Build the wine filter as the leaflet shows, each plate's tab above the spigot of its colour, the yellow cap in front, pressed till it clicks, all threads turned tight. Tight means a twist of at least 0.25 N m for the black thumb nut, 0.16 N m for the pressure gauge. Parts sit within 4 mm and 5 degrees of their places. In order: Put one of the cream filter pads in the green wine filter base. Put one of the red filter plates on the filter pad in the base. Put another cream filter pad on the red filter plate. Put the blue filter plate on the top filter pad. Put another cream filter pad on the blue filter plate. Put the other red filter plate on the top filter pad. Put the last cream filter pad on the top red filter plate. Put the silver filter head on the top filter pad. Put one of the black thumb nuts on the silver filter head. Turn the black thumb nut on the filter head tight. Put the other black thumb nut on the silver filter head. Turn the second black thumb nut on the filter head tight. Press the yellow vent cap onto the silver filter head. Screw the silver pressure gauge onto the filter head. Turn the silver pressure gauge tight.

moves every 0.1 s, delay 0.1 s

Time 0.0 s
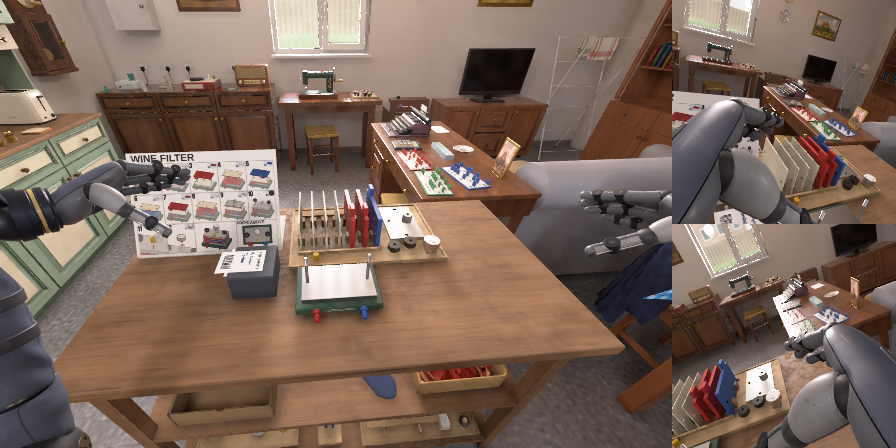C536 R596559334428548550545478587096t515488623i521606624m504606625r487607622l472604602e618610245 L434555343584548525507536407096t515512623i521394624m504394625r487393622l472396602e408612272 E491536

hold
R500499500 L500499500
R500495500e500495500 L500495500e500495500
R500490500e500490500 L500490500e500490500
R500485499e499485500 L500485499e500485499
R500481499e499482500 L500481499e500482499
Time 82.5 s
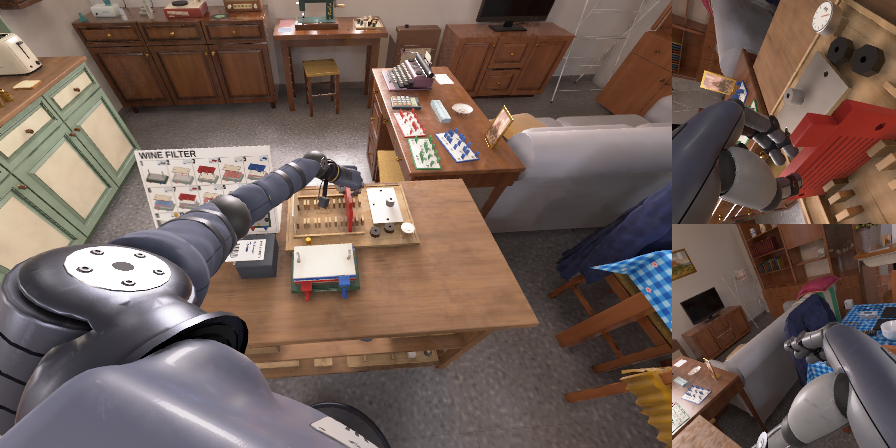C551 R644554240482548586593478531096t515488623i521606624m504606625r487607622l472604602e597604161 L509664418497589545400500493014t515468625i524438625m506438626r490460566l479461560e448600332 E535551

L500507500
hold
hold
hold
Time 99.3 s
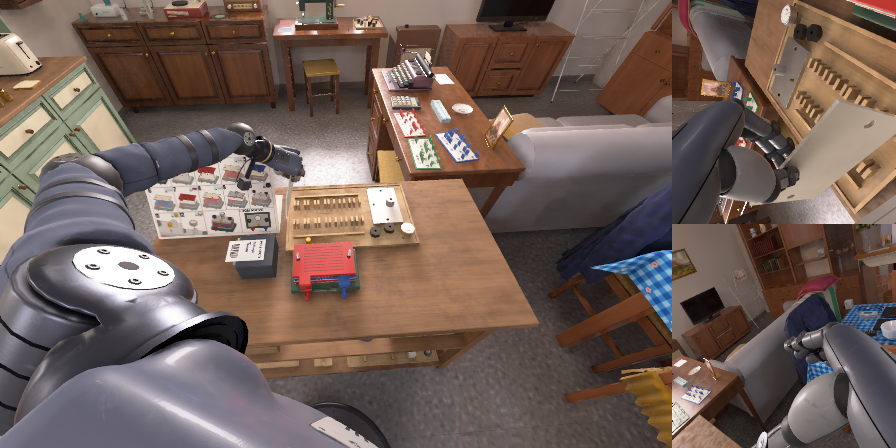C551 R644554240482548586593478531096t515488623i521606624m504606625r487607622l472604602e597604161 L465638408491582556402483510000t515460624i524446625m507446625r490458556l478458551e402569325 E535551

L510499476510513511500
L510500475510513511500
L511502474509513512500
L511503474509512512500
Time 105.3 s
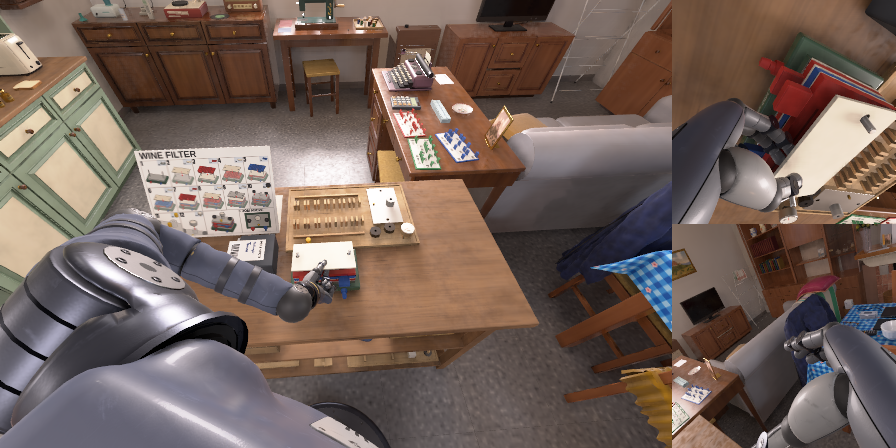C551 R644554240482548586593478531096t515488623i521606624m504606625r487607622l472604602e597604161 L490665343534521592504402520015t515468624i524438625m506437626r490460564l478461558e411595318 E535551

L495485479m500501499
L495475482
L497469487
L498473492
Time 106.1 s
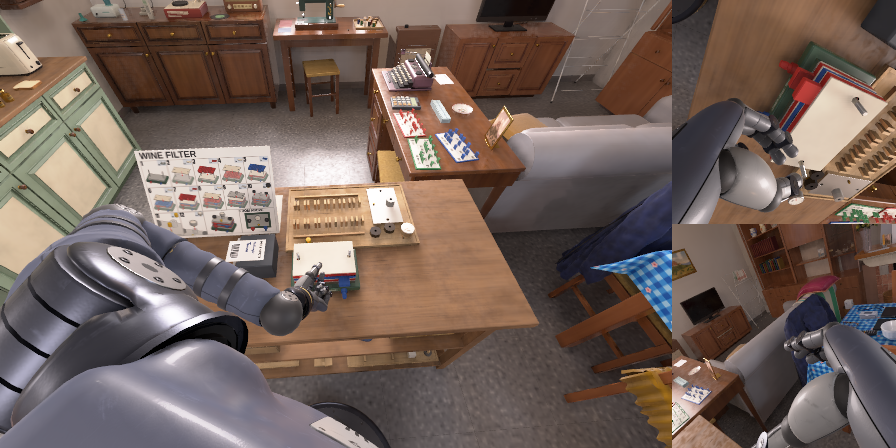C551 R644554240482548586593478531096t515488623i521606624m504606625r487607622l472604602e597604161 L488651334534521592504402520015t515468624i524438625m506438625r490460566l478461560e407591318 E535551

hold
B500500497
B500500489
B500500476
R500500499 B500500462
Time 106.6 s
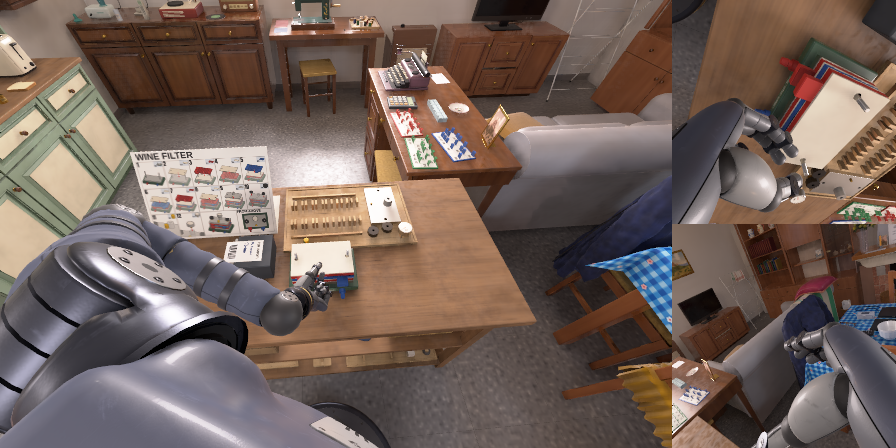C551 R644554240482548586593478531096t515488623i521606624m504606625r487607622l472604602e597604161 L488651334534521592504402520015t515468624i524438625m506438625r490460566l478461560e407591318 E535551

R501500498 L501500499 B500500450
B500500441
R500500498 B500500434
B500500428
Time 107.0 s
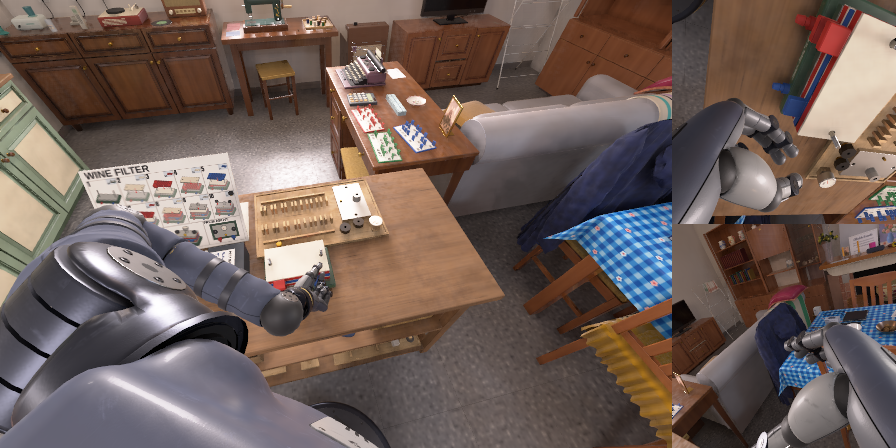C551 R644554240482548586593478531096t515488623i521606624m504606625r487607622l472604602e597604161 L488651334534521592504402520015t515468624i524438625m506438625r490460566l478461560e407591318 E535551

R500500499 L501500500 B500500423
B500500421
B500500422
B500500425
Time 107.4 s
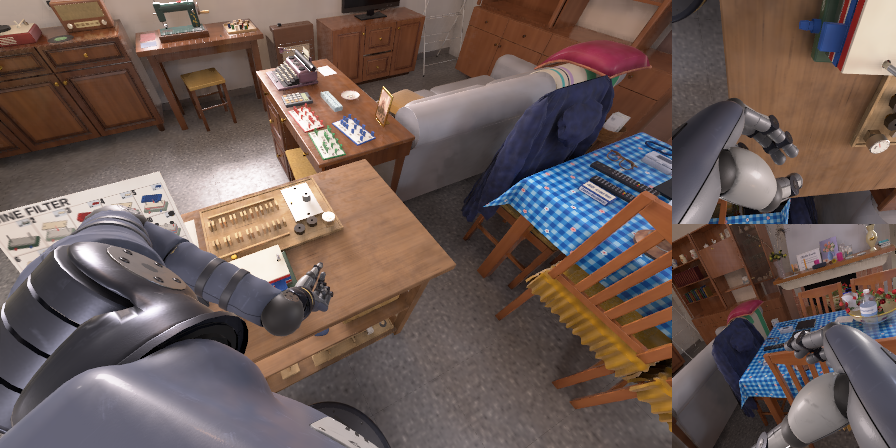C551 R644554239482548586593478531096t515488623i521606624m504606625r487607622l472604602e597604161 L489651334534521592504402520015t515468624i524438625m506438625r490460566l478461560e407591318 E535551

B500500430
L499500500 B500500437
B500500446
R499500501 L499500500 B500500457
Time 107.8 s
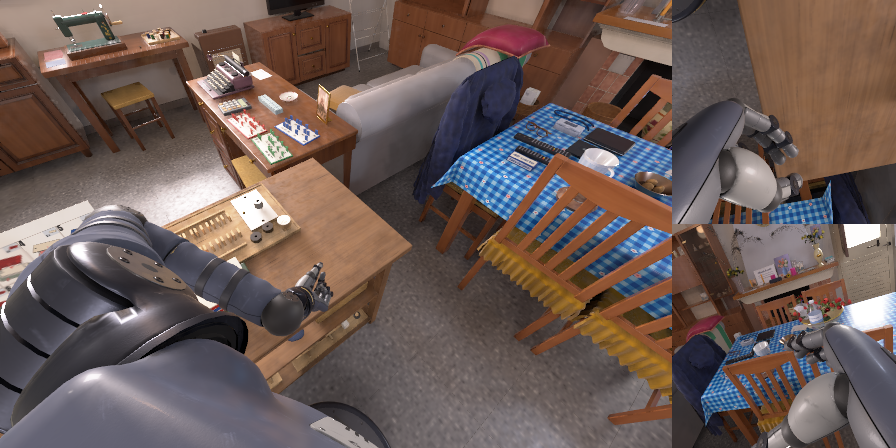C551 R644554239482548586593478531096t515488623i521606624m504606625r487607622l472604602e597604161 L489651334534520592504402520015t515468624i524438625m506438625r490460566l478461560e407591318 E535551

R499500502 L499500500 B500500469
B500500481
L499500500 B502500493
R499499502 L498500500 B510500499
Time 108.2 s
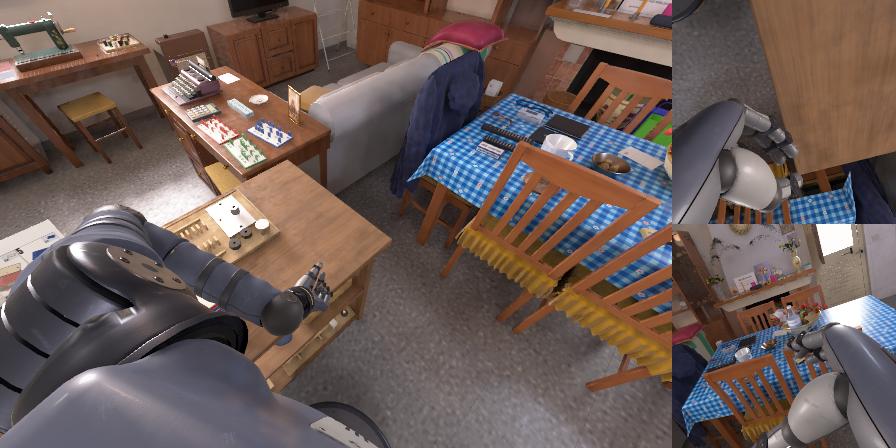C551 R644554240482548586593478531096t515488623i521606624m504606625r487607622l472604602e597605161 L488651334534520592504402520015t515468624i524438625m506438625r490460566l478461560e407591319 E535551

R500500502 B523500501
L501501503499500500500 B536500500
B548500500
B556500500
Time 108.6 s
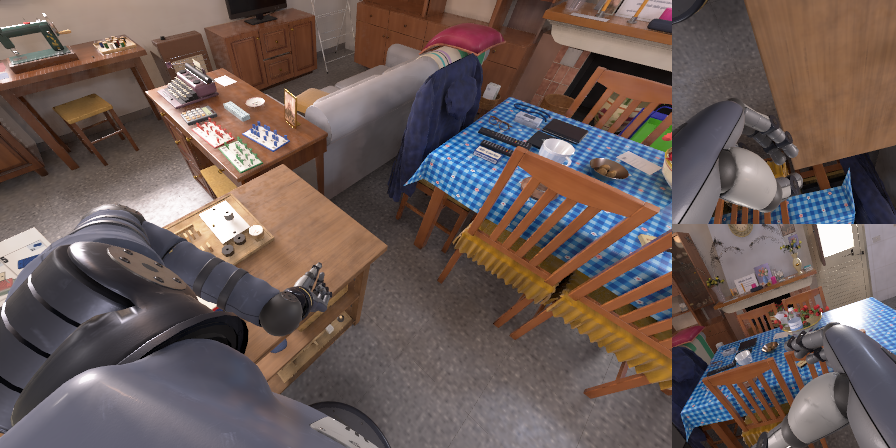C551 R644554240483548586593478531096t515488623i521606624m504606625r487607622l472604602e598605162 L488651334534521592504402521015t515468624i524438625m506438625r490460566l478461560e407591319 E535551

B561500500
B562500500
B559500500
B551500500
